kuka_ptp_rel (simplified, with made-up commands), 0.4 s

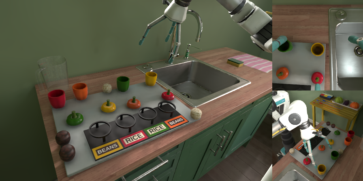R joints 97 40 -62 91 -104 103 -19, 637 -156 224, 39 3 -92, -39 -90 -20, 164, tips 0 -88 200, 76 44 200, -76 44 200. Torso joints 323. Camera 54 297 444, 73 -43 -53, -48 -88 6

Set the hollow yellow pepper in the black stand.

PTP_REL {A1 -3.56, A2 0.37, A3 -1.39, A4 0.44, A5 -2.79, A6 -4.25, A7 -0.14}
GRIP(130.9)
SET_thumb({thumb_x 0.0, thumb_y 14.6, thumb_z 0.2})
SET_index({index_x -12.5, index_y -6.7, index_z 0.2})
SET_middle({middle_x 12.6, middle_y -6.7, middle_z 0.2})
